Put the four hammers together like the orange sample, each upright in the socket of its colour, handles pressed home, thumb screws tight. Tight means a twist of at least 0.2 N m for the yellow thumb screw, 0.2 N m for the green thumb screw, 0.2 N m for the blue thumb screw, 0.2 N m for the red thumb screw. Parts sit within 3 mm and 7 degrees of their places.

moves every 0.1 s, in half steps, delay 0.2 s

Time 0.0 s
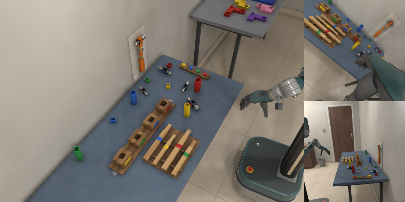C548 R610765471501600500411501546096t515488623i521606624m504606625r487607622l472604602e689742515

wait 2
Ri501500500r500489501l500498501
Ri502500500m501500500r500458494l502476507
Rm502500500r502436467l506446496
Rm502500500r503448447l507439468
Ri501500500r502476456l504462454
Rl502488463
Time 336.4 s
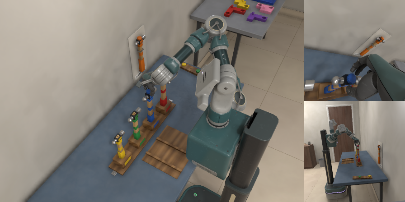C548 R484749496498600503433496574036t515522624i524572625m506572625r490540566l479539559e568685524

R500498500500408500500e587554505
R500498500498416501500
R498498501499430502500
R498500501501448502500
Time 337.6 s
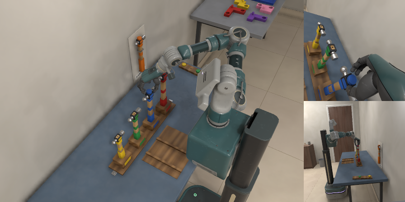C548 R484749496495600500401495490034t515523624i524572625m506572625r490540566l479539559e588699526

R499500496t500502500i500496500m500496500r500500501
Rt500503500i500496500m500496500
Rt500503500i500496500m500496500
Ri500497500m500496500
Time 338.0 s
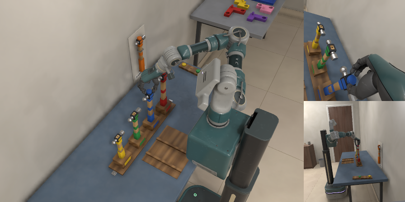C548 R483749496495600500401495490025t515527624i524567625m506567625r490540566l479539560e587698526

Rt500508498i499497499m500497499r500500499l500500499
Rt502522493i498491497m500491496r500500497l500500498
R499498498500506500500t503533486i498486494m500486493l501500497
R499498498500526500500t503529488i498487495m500487494r500500497e499488498
R501498496500550500500t503525491i499488496m500487495r500500497l501501497
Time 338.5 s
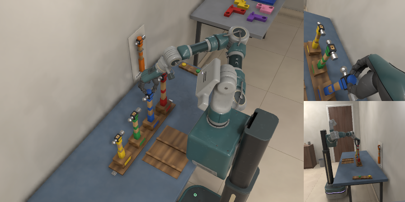C548 R483749496495600500401495491019t515530624i523563625m506565624r490540565l479539559e587698526

R500498494500572500500t502518495i499491498m499490497r500500497e468494505
R501498496498586501500t502519494m499489496r500500497l500500498
R499498496498596501500r500500497l500500498
R499500496500604500500t503519494m500490496l500500498
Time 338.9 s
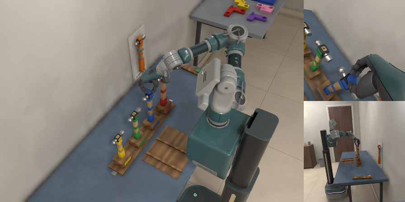C548 R483749496496600501408496538019t515530624i524563625m506565625r490540561l479539555e581695526

R499500496500610500500t503516495i498493498m500491497r500501497l500501498e379442482
R499498496500610500500t503514496m500492497l500501498
R499498496500610500500i499494498e383460466
R501500496498610499500t502513496m500493497r499501499l500501499e395446450
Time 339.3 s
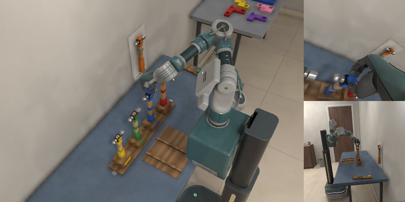C548 R483749496497600503451496587019t515530624i524563625m506565625r490540558l479540553e557684523

R503500495498610499500i499494498l500501499e410432436
R503498495499612498500r500501499e424450442
R501498496500612500500t502514496r500501499
R499500498498610501500t503516495i499493498m500492497e451508480
